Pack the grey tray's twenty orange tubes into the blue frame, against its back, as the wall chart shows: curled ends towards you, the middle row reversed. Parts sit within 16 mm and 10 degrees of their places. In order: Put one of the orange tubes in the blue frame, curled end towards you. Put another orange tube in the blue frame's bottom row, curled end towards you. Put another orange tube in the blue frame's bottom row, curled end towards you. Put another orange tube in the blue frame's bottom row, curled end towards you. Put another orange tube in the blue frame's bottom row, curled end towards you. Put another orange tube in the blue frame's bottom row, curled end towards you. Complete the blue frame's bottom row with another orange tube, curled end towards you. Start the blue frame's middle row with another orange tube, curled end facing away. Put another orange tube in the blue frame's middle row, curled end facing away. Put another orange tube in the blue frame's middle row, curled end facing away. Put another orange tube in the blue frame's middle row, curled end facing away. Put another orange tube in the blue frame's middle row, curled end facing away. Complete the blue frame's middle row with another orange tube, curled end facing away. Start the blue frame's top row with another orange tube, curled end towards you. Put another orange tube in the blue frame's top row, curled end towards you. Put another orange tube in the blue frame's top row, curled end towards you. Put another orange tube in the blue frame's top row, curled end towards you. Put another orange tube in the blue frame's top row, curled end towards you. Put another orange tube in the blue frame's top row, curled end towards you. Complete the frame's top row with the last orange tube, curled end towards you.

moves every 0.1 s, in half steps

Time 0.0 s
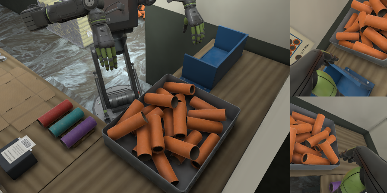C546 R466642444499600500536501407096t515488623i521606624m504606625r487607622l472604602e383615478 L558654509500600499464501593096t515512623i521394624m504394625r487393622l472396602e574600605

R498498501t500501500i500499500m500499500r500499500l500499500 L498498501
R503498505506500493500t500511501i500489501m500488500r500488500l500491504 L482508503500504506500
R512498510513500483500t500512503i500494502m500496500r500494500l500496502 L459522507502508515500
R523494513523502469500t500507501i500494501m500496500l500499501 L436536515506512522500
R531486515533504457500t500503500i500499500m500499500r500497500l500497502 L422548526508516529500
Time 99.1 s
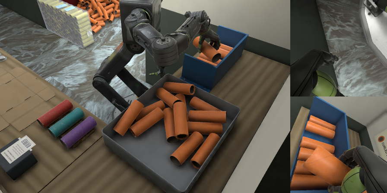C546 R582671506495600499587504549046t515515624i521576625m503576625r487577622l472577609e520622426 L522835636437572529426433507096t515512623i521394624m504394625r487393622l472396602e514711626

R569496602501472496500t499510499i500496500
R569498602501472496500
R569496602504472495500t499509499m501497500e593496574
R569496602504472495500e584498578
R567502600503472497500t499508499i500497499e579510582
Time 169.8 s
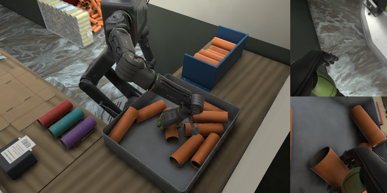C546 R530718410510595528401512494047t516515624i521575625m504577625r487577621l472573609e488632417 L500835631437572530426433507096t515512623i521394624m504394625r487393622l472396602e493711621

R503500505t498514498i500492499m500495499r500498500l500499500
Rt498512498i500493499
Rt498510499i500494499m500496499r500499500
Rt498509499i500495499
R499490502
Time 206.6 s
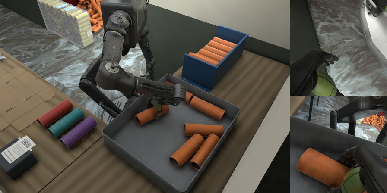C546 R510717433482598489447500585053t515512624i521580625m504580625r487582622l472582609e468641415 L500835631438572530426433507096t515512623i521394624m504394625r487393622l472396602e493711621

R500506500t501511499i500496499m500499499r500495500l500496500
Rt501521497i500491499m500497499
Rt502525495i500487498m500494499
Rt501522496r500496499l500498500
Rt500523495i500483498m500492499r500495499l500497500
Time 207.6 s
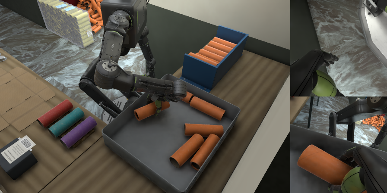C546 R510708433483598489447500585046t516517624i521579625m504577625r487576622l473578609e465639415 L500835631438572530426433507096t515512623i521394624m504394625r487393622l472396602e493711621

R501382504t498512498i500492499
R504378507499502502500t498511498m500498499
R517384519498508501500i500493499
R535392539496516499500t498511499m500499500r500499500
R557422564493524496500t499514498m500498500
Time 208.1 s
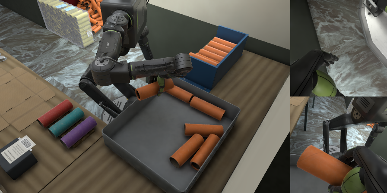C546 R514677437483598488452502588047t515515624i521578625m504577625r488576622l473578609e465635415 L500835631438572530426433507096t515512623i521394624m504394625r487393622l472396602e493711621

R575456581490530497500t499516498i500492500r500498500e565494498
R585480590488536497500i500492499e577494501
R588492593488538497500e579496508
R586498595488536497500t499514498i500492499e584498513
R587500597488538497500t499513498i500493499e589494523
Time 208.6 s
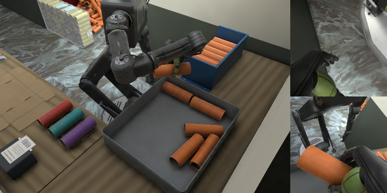C546 R535671460481597483482514597047t515516624i521578625m504577625r488576622l473578609e485634417 L500835631437572530426433507096t515512623i521394624m504394625r487393622l472396602e493711620

R589500598488538497500t499512498i500494499e592492528
R588500595488538499500e596490535
R588500595488538499500e599488547
R589500596487538501500e597486554
R588502593487538501500t500514498i500493499e593482561
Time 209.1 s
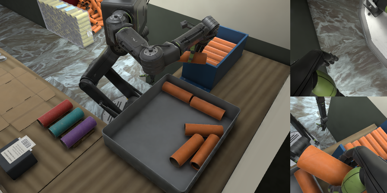C546 R559671486474594478517527595047t515516624i521578625m504577625r488576622l473578609e512631428 L500835631437572529426433508096t515512623i521394624m504394625r487393622l472396602e493711621

R588504593487536501500
R588504593489536503500
R586506593488538505500
R580506587489536503500
R572506578491532504500
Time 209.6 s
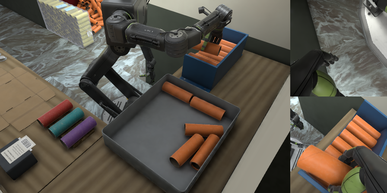C546 R581672510463590478545539580047t515516624i521578625m504577625r488576622l473578609e534627450 L500835631437572529426433508096t515512623i521394624m504394625r487393622l472396602e493711621

R554504559493524502500e542488574
R535502537496516501500
R516500517
R503500503
hold
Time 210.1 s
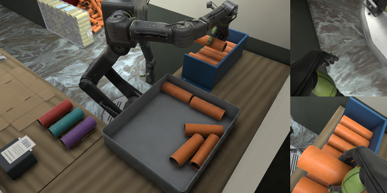C546 R590673520458589480554542572047t515516624i521578625m504577625r488576622l473578609e541625462 L500835631437572529426433508096t515512623i521394624m504394625r487393622l472396602e493711621

hold
hold
hold
R496498499
R495498496
R495498496
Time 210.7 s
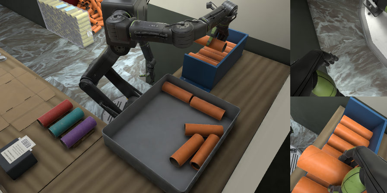C546 R590673519459589479554542573047t515516624i521578625m504577625r488576622l473578609e541625462 L500835631437572529426433508096t515512623i521394624m504394625r487393622l472396602e493711621

hold
hold
R502516494t499511499i500495500m500498499l500499500
R506536487t500504500i500498500m500499500r500499500
R506550485t500499500i500501500m500501500r500501500l500501500
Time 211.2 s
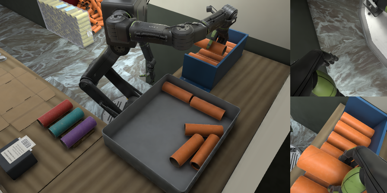C546 R591679518459589480554542573048t516515624i521578625m504577625r488576622l472578609e541628461 L500835631437572529426433508096t515512623i521394624m504394625r487393622l472396602e493711621

R506556485t500499500i500501500m500502500r500502500l500502500
R502554484
R502546484e496518493
R499532487
R496520491t500494500i500506500m500506500r500508500l500506500
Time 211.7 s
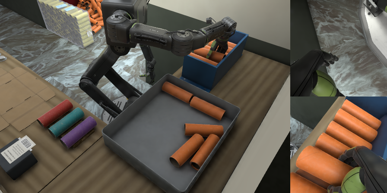C546 R592691515459589480554542573051t516514624i521580625m504578625r488578622l472580609e540634460 L500835631437572529426433508096t515512623i521394624m504394625r487393622l472396602e493711621

R496510493t500492500i500508500m500508500r500509500l501507500
R495508495t500493500m500509501r500511500
R497508495t499496500i500502500m500508501r500508500
Rt499496500m500507501r500505499l500501500
Rt499496500i500499500m500508501r500499500
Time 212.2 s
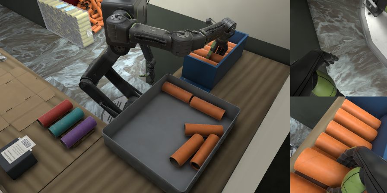C546 R592692514459589480555541573061t516509624i521587625m504583624r488590621l473588609e540635460 L500835631437572529426433508096t515512623i521394624m504394625r487393622l472396602e493711621

Rl499501500
R493504494t498495500m499508502
R489494489m499509502
R484480483t498494500
R484464483t498491500
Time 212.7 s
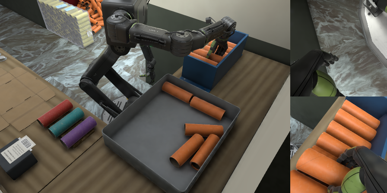C546 R591689513459589480555542573061t515513625i521587625m504592626r488587622l472588609e539634458 L500836631437572529426433508096t515512623i521394624m504394625r487393622l472396602e493711621

R482448482500504500500t498485499i500503500m500501499r500503500l500503499
R483428466504522495500t500491499m500498499
R483416441507540490500t501499500m500497499
R481434414507558481500t501503500l500501500e421466403
R473464395506572479500e399476395
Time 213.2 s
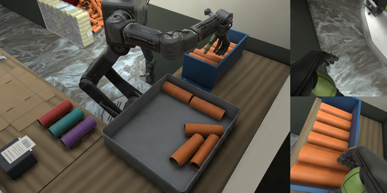C546 R586672498465594497581532550072t515503624i521589625m504590625r488590622l472592608e528626442 L500835631437572530426433508096t515512623i521394624m504394625r487393622l472396602e493711621

R471486388505578476500
R471494388503578476500
R470496392498576477500
R472498392494578478500
R473498397491578479500
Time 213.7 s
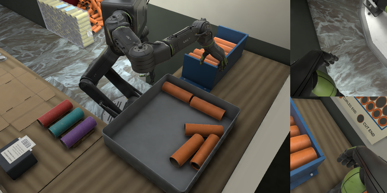C546 R580671468493599513598510481071t515504624i521589625m504590625r488590622l472592608e499626422 L500835631437572530426433507096t515512623i521394624m504394625r487393622l472396602e493711621

R473500397487578480500e436502476
R475504397485578481500e456502486
R475510397482578484500e474506491
R477522398479578488500e495512496
R479536398478576490500e513510504
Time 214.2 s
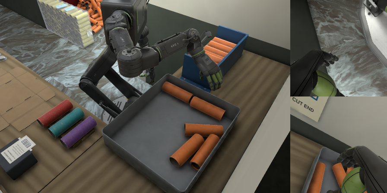C546 R574675439513599494560487421071t515504624i521589625m504590625r488590622l472592608e489628418 L500835631438572530426433508096t515512623i521394624m504394625r487393622l472396602e493711621

R481554399475576493500e527518506
R482562401474574497500e544524512
R484566410477570502500e550526514
R485562419478562504500e553528519
R490548441484546504500e545524519
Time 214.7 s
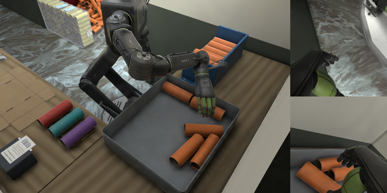C546 R569691413503595468503468405071t515504624i521589625m504590625r488590622l472592608e498634421 L500835631437572530426433508096t515512623i521394624m504394625r487393622l472396602e493711621

R494532463489530503500e534516514
R497516482493516502500
R497504495498506501500
hold
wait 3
R501498502
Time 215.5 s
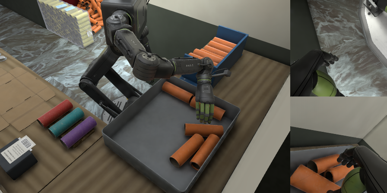C546 R568694409499593464493464407071t515504624i521589625m504590625r488590622l472592608e502636423 L500835631437572530426433507096t515512623i521394624m504394625r487393622l472396602e493711621

hold
R501498502
hold
R499498502
hold
R500510500504500501500
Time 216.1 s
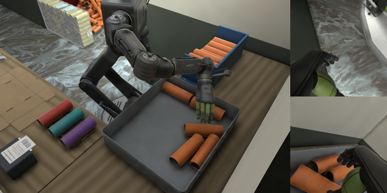C546 R568694409499593464493464407071t515504624i521589625m504590625r488590622l472592608e503636423 L500835631437572530426433507096t515512623i521394624m504394625r487393622l472396602e493711621

R503532497511500499500
R504554493515498498500
R505572491515498500500
R504570493513500499500
R502554499
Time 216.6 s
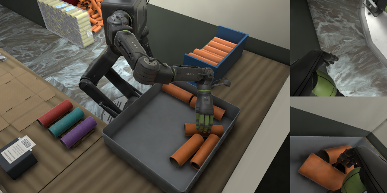C546 R570710408499597475494475403071t515504624i521589625m504590625r488590622l472592608e503642423 L500835631437572530426433507096t515512623i521394624m504394625r487393622l472396602e493711621

R499538502t500513500i500488500m500488500r500488500l500492501
R499528502e507504504
R499518502t500506500i500493500m500493500r500493500e507502504 Le503500497
R499508502t501505500m500501500r500497500l500496500
Rt501515499i500495500m500500499
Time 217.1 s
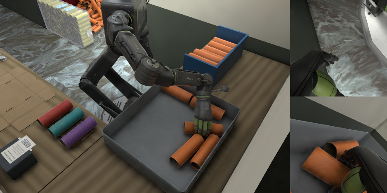C546 R570717408499597476494476403052t515513624i521580625m504580625r488580622l473583609e505644424 L500835631437572530426433508096t515512623i521394624m504394625r487393622l472396602e493711621

Rt502524496i500490499m501496499r500497499
Rt501523496i500489499r500496499l500499500
Rt501524495i500484498m500491499r500495499l500495500
Ri499483497
Rl500496500
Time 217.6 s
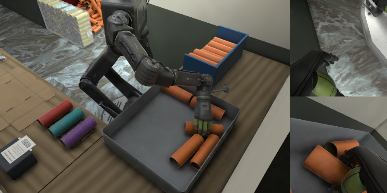C546 R570717408499597476494476403047t516517624i521579626m504579625r488579621l472578609e505644424 L500835631437572530426433508096t515512623i521394624m504394625r487393622l472396602e493711621

Rt500522495i500485498l500499500
R498496499t499520496i500488499m501495500
Rt499518497i500490499
Rt499517497
Rt498515497m500496499r500497500
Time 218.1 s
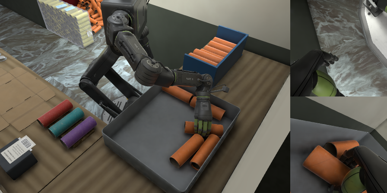C546 R570717408499597476494476403047t516517624i521579626m504579626r487579621l472578609e504644424 L500835631437572530426433507096t515512623i521394624m504394625r487393622l472396602e493711621

Rt498514498i500491499
R499492502t498513498m500497499r500498500l501500500
R499472504500498500500i500492499
R498448508500496500500t499515498
R502428530504484499500t499516497i500491498m500496499
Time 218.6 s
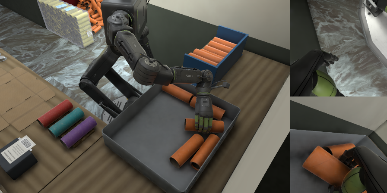C546 R570710409500597477497477403048t515516624i521579626m504579625r487579622l473578609e503642423 L500835631437572530426433507096t515512623i521394624m504394625r487393622l472396602e493711621

R509414557508468500500r501497500
R512408574510456501500i500491499e471458486
R516408583514448502500t500518497e472458490
R517412588513446504500t500519496i500490499l499500500e477464492
R518416592513444506500t500519497e487468496
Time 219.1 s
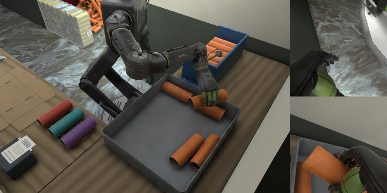C546 R574686431506599489540488409047t515516624i521579625m504579625r488579622l473579609e496632420 L500835631437572530426433508096t515512623i521394624m504394625r487393622l472396602e494711620

R522424600515440506500e498468501
R525434605516436509500l500499500
R525448611515432513500
R527462618515428514500
R530478623513426514500t500517497i500490499
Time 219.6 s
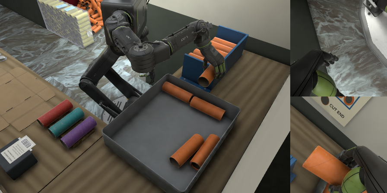C546 R580672461496600504587505451047t515516624i521579625m504579625r488579622l472578609e499625422 L500835631437572530426433507096t515512623i521394624m504394625r487393622l472396602e493711621

R532488623510426515500e556486528
R531496625507426519500
R531498627505426520500
R530502629503424519500
R528500628501424519500
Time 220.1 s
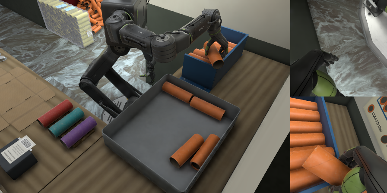C546 R588671496476597498595524519047t515516624i521579625m504579625r488579622l472578609e520624434 L500835631437572530426433508096t515512623i521394624m504394625r487393622l472396602e493711620

R526502628497426520500e591498596
R526504628493426517500e586498609
R524508623492430514500e577502619
R520510607492438512500
R513508580493452509500
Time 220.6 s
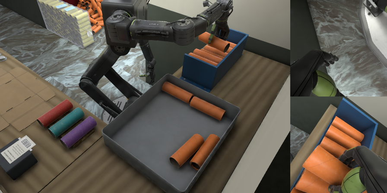C546 R594673527469591474561540569047t515516624i521579625m504579625r488579622l472578609e542624465 L500835631437572529426433508096t515512623i521394624m504394625r487393622l472396602e493711621

R506504554495468505500
R502500523498484501500
hold
hold
hold
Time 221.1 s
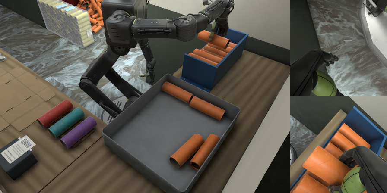C546 R595674532471591469552542574047t515516624i521579625m504579625r488579622l472578609e545625474 L500835631437572529426433508096t515512623i521394624m504394625r487393622l472396602e493711621

hold
hold
hold
R497498497t501517498i499491499l501499500
hold
hold
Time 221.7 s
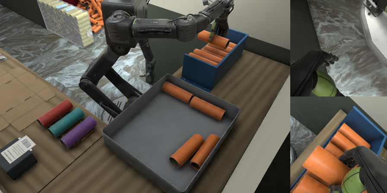C546 R595674532471591469552542574047t515516625i521579625m504579625r488579622l473578609e545625474 L500835631437572529426433508096t515512623i521394624m504394625r487393622l472396602e493711621

hold
R506514493499500498500t500508499i500495500m500498500r500498500
R514530487497502497500t499500500i500499500m500499500r500501500l500501500
R513546485t500499500i500501500m500501500l500502500
R508556486r500501500
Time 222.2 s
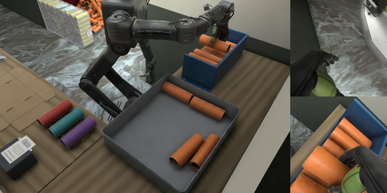C546 R598682530472590468553543573051t515514625i521580626m504580625r488580622l473579609e545628474 L500835631437572529426433508096t515512623i521394624m504394625r487393622l472396602e493711621

R505554483499500498500l500501500e497524489
R502544484e498518491
R499532487e498516491
R497522489t500493500i500506500m500506500r500507500l500507500e498512491
R498510493t499491500i500508500m500507500l500509500
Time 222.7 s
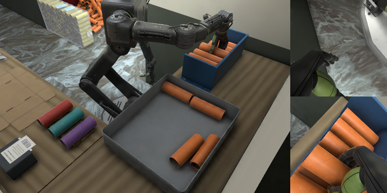C546 R598691527473591468554542573057t515511625i521583626m504583625r488584622l473584609e545634472 L500835631437572529426433508096t515512623i521394624m504394625r487393622l472396602e493711620

R497506495i500509499m500505500l500507500
Rt499495499i500503499m500502500
Ri500499500
Rm501501500
Rt499496500i500498501m501501501
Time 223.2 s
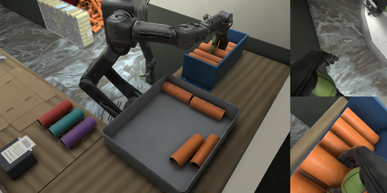C546 R599692527473591468554542573063t515509624i521587625m504587625r488587622l473589609e545634472 L500835631437572529426433508096t515512623i521394624m504394625r487393622l472396602e493711620

Rt499495500i500499500
hold
Rt499494500m500501500
R493496490
R486484484
R484466483t498492500
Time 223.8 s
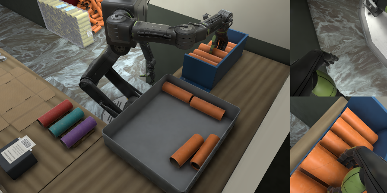C546 R598690525473591468554542573060t515512624i521586625m504587625r488587622l473589609e544633471 L500836631437572529426433508096t515512623i521394624m504394625r487393622l472396602e493711620

R483450485t499490500m500499500
R484432483502504501500t499486500i500503500m500502500r500503500l499503499
R484414475504508499500t500494500
R477424448505518495500t501501500e473460442
R465462409507530491500t501505500l500501500e447478400
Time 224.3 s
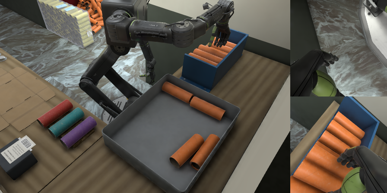C546 R593672516472592473562539568073t514501624i521589625m504589625r488590622l472592608e540625461 L500835631437572529426433508096t515512623i521394624m504394625r487393622l472396602e493711620

R455490379509538490500e424496377
R451498372511540491500
R452498374510542488500
R453498379508540488500
R452498381505540489500
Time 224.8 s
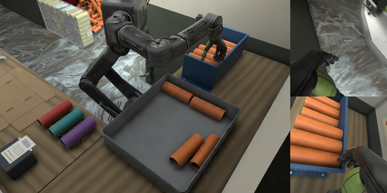C546 R581672482476597492587525542070t515504624i521589625m504589625r488590622l472592608e515627431 L500835631437572530426433507096t515512623i521394624m504394625r487393622l472396602e493711621

R452498381503540488500e386506433
R452498381504540487500
R453496379504540487500
R451498378501540488500
R452498381499540487500
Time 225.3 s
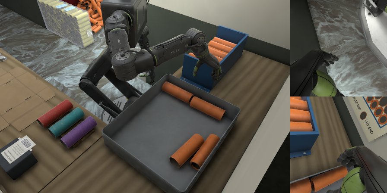C546 R568672449488599502599512506070t515504624i521589625m504589625r488590622l472592608e484630417 L500835631438572530426433508096t515512623i521394624m504394625r487393622l472396602e493711620

R454502383499540487500
R453508385498540485500
R455516386496540486500
R455524386495538488500
R456534390495538488500
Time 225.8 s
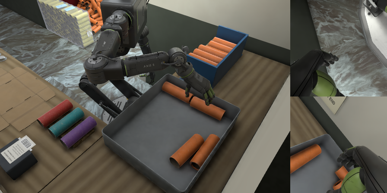C546 R556677417502600502595499468070t515504624i521589625m504589625r488590622l472592608e458633416 L500835631438572530426433507096t515512623i521394624m504394625r487393622l472396602e493711620

R456542390493538488500
R459548395493536488500
R460556397493536490500e464504509
R463558402493534490500e475508508 Le499500502
R465554409492532492500
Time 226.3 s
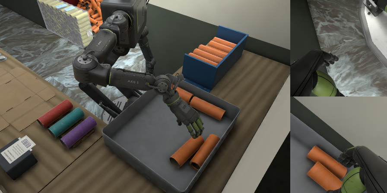C546 R545692388512599493578487439070t515504624i521589625m504589625r488590622l472592608e446634418 L500835631438572530426433507096t515512623i521394624m504394625r487393622l472396602e493711621

R471542425492528492500
R479532448493520496500
R490516470497510497500
R499506489498504499500
hold
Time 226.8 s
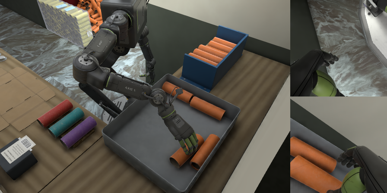C546 R542698378514598488570482430070t515504624i521589625m504589625r488590622l472592608e446635418 L500835631438572530426433508096t515512623i521394624m504394625r487393622l472396602e493711621

R501498502
hold
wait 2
R505498504
hold
R503498503
